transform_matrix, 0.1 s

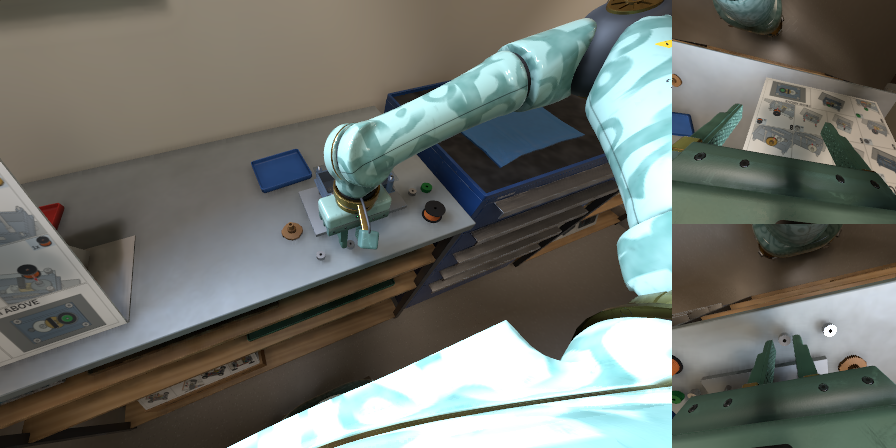R 401 -148 853, 1 0 -100, -2 100 0, 25. L 402 337 1106, 0 -1 -100, 1 100 -1, 110. Base. Head -21 55. Camera 169 -26 1278, 53 -21 -82, -36 -93 0
right matrix: -1.000 -0.021 0.005 0.401 -0.021 1.000 0.000 -0.148 -0.005 0.000 -1.000 0.853; gripper: 0.025
left matrix: -1.000 0.009 0.001 0.402 0.009 1.000 -0.008 0.337 -0.001 -0.008 -1.000 1.106; gripper: 0.110
base: 0.000 0.000 0.000
head: -0.367 0.963

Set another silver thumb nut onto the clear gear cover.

right matrix: -1.000 -0.021 0.005 0.402 -0.021 1.000 0.000 -0.147 -0.005 0.000 -1.000 0.841
left matrix: -1.000 0.009 0.000 0.402 0.009 1.000 -0.008 0.337 -0.001 -0.008 -1.000 1.106
